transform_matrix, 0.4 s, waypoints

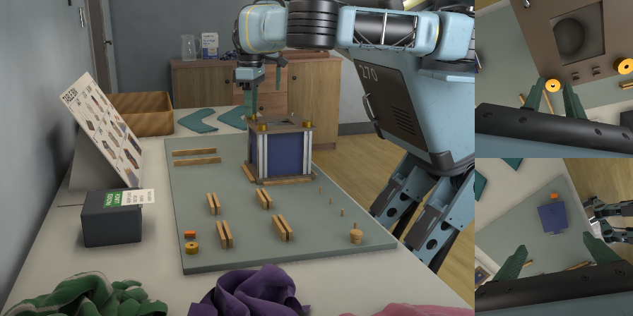R 356 -312 197, 1 0 -100, -96 29 -1, 98. L 447 -51 177, 0 0 -100, 49 87 0, 34. Base. Camera 705 1114 449, -17 -93 -32, -98 19 -2
right matrix: -0.293 -0.956 0.007 0.356 -0.956 0.293 0.005 -0.312 -0.006 -0.005 -1.000 0.197; gripper: 0.098
left matrix: -0.870 0.494 -0.003 0.447 0.494 0.870 0.000 -0.051 0.002 -0.001 -1.000 0.177; gripper: 0.034
base: 0.000 0.000 0.000

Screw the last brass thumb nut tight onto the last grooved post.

right matrix: -0.293 -0.956 0.007 0.356 -0.956 0.293 0.004 -0.312 -0.006 -0.005 -1.000 0.197
left matrix: -0.954 0.299 -0.001 0.483 0.299 0.954 0.000 0.019 0.001 0.000 -1.000 0.189; gripper: 0.038
